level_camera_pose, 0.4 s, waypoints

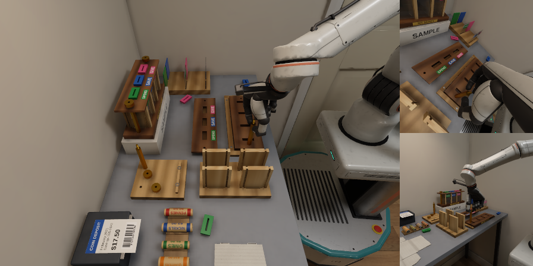R 157 517 493, 4 98 -19, -15 19 97, 11, tips 24 43 155, 25 90 157, 9 62 105, -14 57 94, -30 55 84. Base. Camera 620, -2 73 68, 100 3 0
R539629373504598481485519597011t500500500i500500500m500500500r500500500l500500500 B500500500

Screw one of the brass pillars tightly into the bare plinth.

R539629374516598489420519557011i500499500l500499499
